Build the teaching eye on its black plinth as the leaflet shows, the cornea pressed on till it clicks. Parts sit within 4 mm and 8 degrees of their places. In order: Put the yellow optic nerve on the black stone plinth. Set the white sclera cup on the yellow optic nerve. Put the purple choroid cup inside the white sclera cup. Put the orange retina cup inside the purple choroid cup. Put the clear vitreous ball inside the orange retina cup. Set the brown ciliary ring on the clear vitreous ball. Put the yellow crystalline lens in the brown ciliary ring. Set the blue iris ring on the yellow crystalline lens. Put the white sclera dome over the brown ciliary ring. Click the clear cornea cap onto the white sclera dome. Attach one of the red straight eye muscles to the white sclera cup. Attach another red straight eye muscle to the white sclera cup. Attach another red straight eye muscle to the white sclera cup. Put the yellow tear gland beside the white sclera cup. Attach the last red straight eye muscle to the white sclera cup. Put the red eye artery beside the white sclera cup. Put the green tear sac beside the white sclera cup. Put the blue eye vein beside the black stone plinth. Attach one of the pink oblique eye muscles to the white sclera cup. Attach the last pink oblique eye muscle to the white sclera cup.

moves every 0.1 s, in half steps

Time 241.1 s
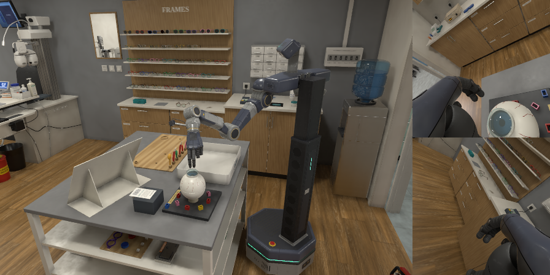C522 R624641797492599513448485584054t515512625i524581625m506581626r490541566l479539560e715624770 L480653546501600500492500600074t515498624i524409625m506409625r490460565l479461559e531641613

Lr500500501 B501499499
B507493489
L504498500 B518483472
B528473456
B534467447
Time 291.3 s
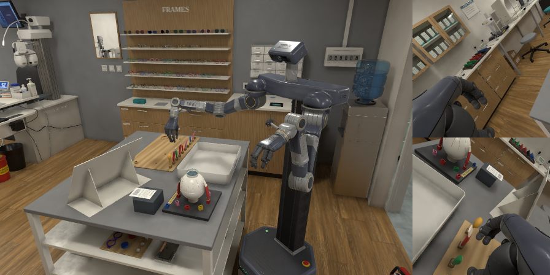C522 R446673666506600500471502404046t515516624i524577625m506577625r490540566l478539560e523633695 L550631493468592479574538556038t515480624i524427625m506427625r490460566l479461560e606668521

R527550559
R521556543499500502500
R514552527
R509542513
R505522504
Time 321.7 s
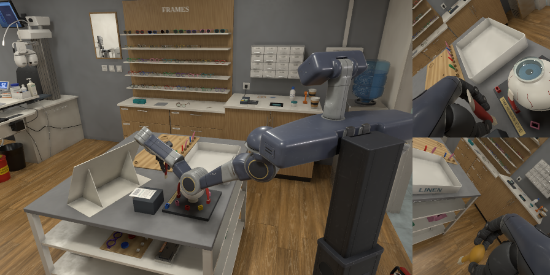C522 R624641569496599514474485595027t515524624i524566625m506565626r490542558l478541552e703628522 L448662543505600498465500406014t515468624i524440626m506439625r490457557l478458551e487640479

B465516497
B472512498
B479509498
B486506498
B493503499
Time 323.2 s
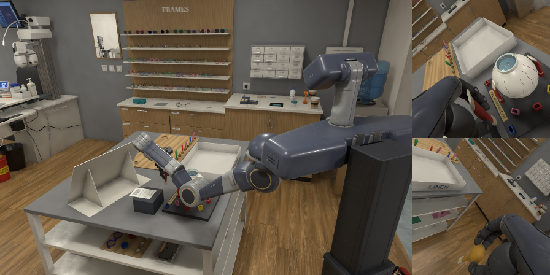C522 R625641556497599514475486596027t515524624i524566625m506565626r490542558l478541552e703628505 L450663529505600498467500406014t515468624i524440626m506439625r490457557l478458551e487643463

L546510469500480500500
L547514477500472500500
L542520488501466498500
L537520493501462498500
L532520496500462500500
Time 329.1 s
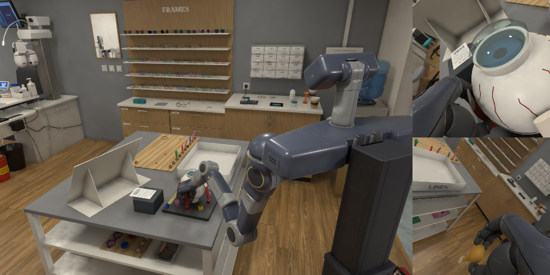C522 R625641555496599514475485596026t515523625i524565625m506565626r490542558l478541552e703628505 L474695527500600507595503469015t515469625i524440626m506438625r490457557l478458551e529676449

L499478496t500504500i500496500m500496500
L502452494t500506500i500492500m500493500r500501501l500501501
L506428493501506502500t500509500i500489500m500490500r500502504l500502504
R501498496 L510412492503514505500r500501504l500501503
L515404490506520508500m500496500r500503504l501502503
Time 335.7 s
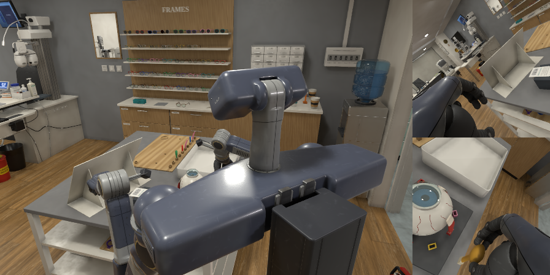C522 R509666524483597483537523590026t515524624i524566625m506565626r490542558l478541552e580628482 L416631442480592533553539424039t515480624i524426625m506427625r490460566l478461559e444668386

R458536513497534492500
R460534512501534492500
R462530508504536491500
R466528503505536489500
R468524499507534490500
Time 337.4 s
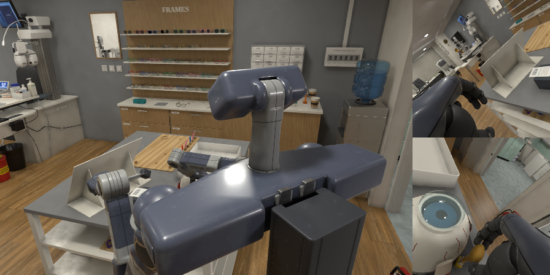C522 R489681526497600506590500545026t515524625i524566626m506565626r490542558l478541552e536627476 L416631442480592534553539424039t515480624i524426625m506427625r490460566l478461559e444668386

R503498499
R504498500
hold
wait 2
R503500497
R504502495498500499500
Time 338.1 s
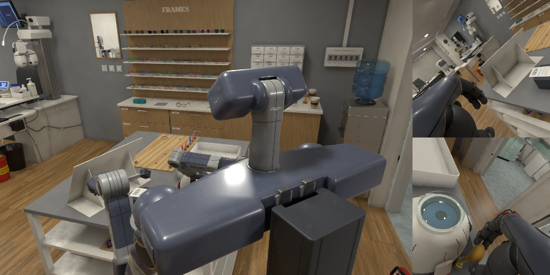C522 R490681526497600506590500545026t515524625i524566626m506565626r490542558l478541552e536627476 L416631442480592534553539424039t515480624i524426625m506427625r490460566l478461559e444668386

R504504495
R503504497e496494500
R503504497
R503504499
R503504499
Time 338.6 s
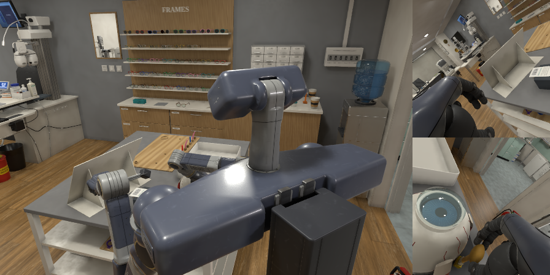C522 R490683526498600505590500545026t515524625i524566626m506565626r490542558l478541552e536626476 L416631442480592534553539424039t515480624i524426625m506427625r490460566l478461559e444668386

R503504499
R503506497
R502508496
R502508496
R503510499
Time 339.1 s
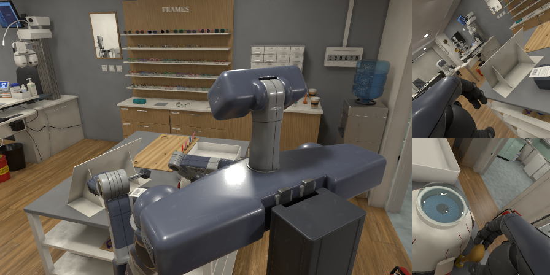C522 R490685526498600505590500545026t515524625i524566626m506565626r490542558l478541552e536627476 L416631442480592534553539424039t515480624i524426625m506427625r490460566l478461559e444668386

R503510499
R503510499
R503508499
hold
hold
hold
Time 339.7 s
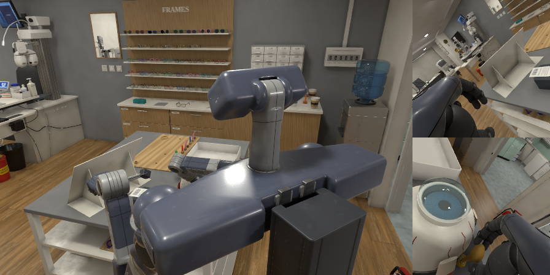C522 R490687526498600505590500545026t516524625i524566626m506565626r490542558l478541552e536628475 L416631442480592534553539424039t515480624i524426625m506427625r490460566l478461559e444668386

R503502497t501505499m500497499
R503504497t500502500i500499500m500499500
Rt500499500i500501500m500501500
R503498497t500498500i500503500m500502500
R503480497t500497500i500504500m500504500
R503458497t500496500i500505500m500505500
R508452497500498500500t500492500i500510500m500512500r500500503l500499503
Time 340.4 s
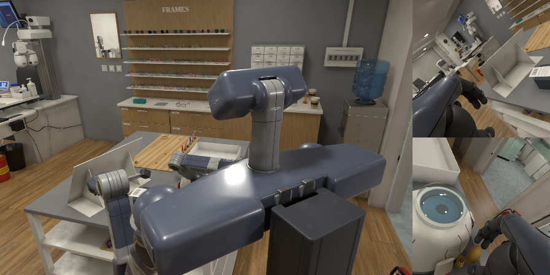C522 R490683526498600505590500545034t516520625i525570626m506569626r490542558l478541552e537627476 L416631442480592533553539424039t515480624i524426625m506427625r490460566l478461559e444668386

R517458496500496500500t500495500i499508500r500500504
R536470498500490500500r500499503
R557482498500482500500r500500502l500500502e580506525
R581490499500474500500t499500500r500500502
R596494499500468500500r500500502l500500502
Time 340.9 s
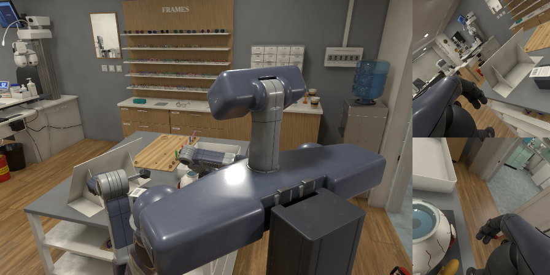C522 R502676526497600505583499556048t515515625i524578626m506579626r490542562l478540556e555628482 L416631442480592534553539424039t515480624i524426625m506427625r490460566l478461559e444668386

R600496499497466501500r500500502
R598498498497468501500r500500502l500500502e624510494
R598498500500468500500e622504484
R598500500500466500500l501500501e620502473
R598502500500466500500r500499501e618502461
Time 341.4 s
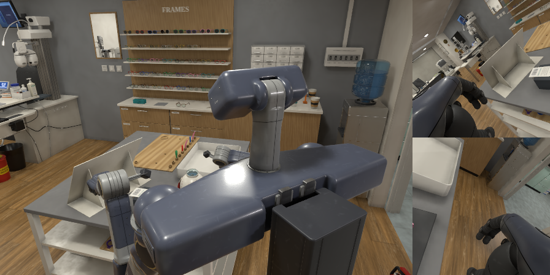C522 R526675526495600504563500577048t515515625i524578626m506579626r490542564l478540558e590631479 L416631442480592534552539424039t515480624i524426625m506427625r490460566l478461559e444668386

R598502500500468500500l501499501e612502450
R594502498500468500500r500499501e605498442
R587502500500470500500e590494440
R570502499500478500500e567494448
R548500499500484500500
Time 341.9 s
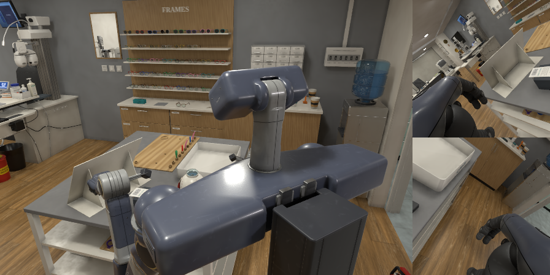C522 R551676526494600502538500593048t515515625i524578626m506579626r490540566l479539559e616630464 L417631442480592534552539424039t515480624i524426625m506427625r490460566l478461559e444668386

R522500499
hold
hold
R501498498
hold
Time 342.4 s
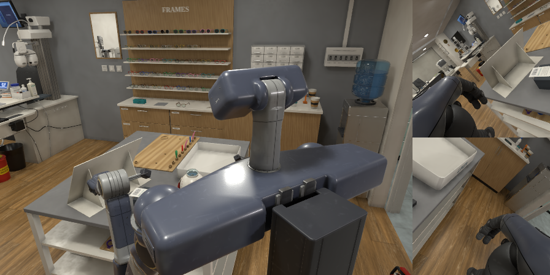C522 R556677527494600502533500594048t515515625i524578626m506579626r490540566l479539559e619630461 L416631442480592533553539424039t515480624i524426625m506427625r490460566l478461559e444668386

B501496503
B503490509
B505483516
B506476522
B508469528
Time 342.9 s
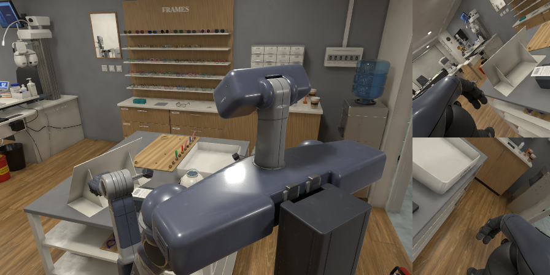C522 R554676531494600502530500596048t515515625i524578626m506579626r490540566l479539559e620630470 L417631441479592533555539426039t515480624i524426625m506427625r490460566l478461559e448668387

B510463534
B513457540
B514452544
B515448548
B517444552
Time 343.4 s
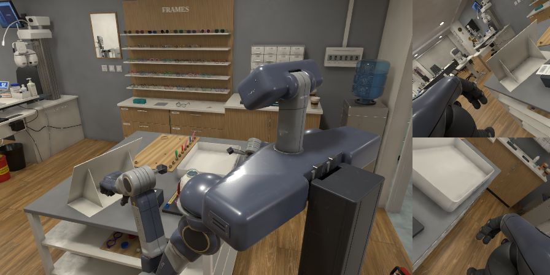C522 R545677552494600501514500599048t515515625i524578626m506579626r490540566l479539559e620630501 L426631441474592529567539436039t515480624i524426625m506427625r490460566l478461559e464668392

B519441555
B519438558
B519437559
B520436560
B521435560
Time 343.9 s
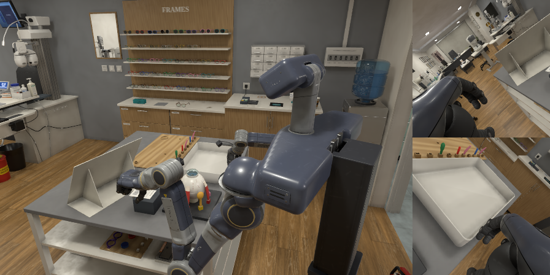C522 R530677575494600499494500600048t515515625i524578626m506579626r490540566l479539559e613630544 L435631443469592523578539451039t515480624i524426625m506427625r490460566l478461559e484668403

B520435560
B519437559
B519439557
B518442554
B516445551
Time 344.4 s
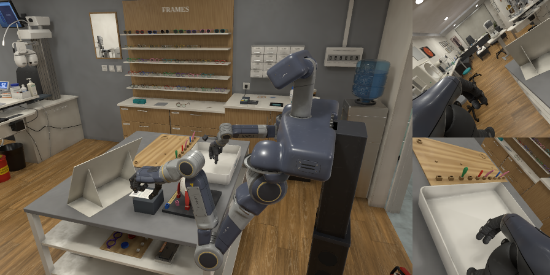C522 R506677599494600498470500595048t515515625i524578626m506579626r490540566l479539559e596630584 L446631448464592515587539471039t515480624i524426625m506427625r490460566l478461559e501668419

B515449547
B514454543
B512460537
B510466532
B508472526
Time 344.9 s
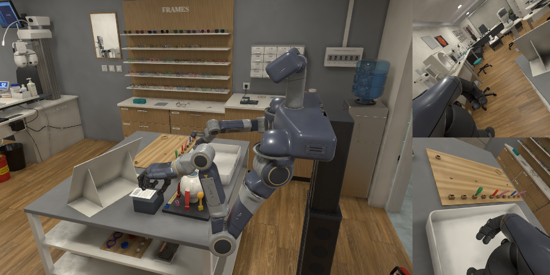C522 R487677611495600497455500589048t515515625i524578626m506579626r490540566l479539559e578630610 L451631452462592509591539485039t515480624i524426625m506427625r490460566l478461559e511668432

B506478520
B503485514
B502492508
B500496504
B497493506
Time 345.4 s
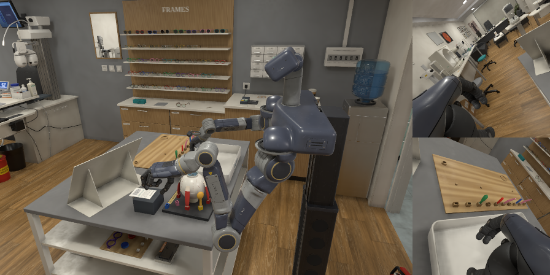C522 R482677613495600497451500587048t515515625i524578626m506579626r490540566l479539559e573630617 L453631453462592507592539489039t515480624i524426625m506427625r490460566l478461559e514668436

B493486513
B490478521
B487471528
B484464534
B481457540
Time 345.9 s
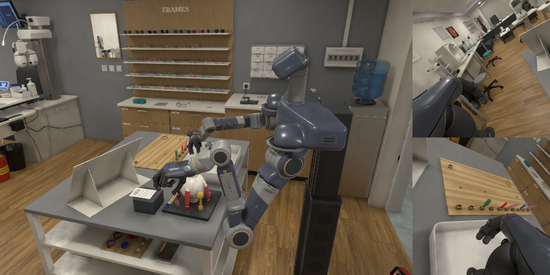C522 R480677615495600496444500583048t515515625i524578626m506579626r490540566l479539559e570630627 L466631453461592504592539497039t515480624i524426625m506427625r490460566l478461559e527668442

B479452545
B478448550
B476444553
B475440556
B474437559
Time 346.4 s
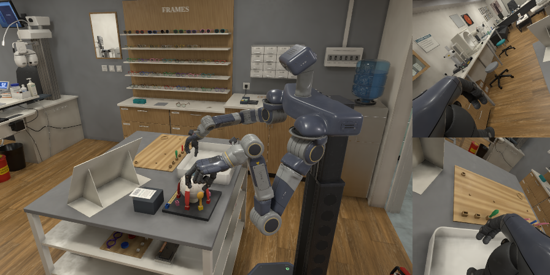C522 R475676619496600496429500570048t515515625i524578626m506579626r490540566l479539559e562630649 L493631457461592497591539515039t515480624i524426625m506427625r490460566l478461559e555668458

B474436561
B473435561
B473436560
B474437559
B475440557
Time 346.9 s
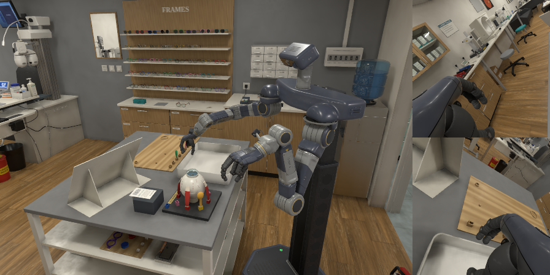C522 R469677624497600495414500552048t515515625i524578626m506579626r490540566l479539559e546630672 L523631470463592488585539536039t515480624i524426625m506427625r490460566l478461559e583668485

B476443554
B478447550
B480452545
B482458540
B484464535
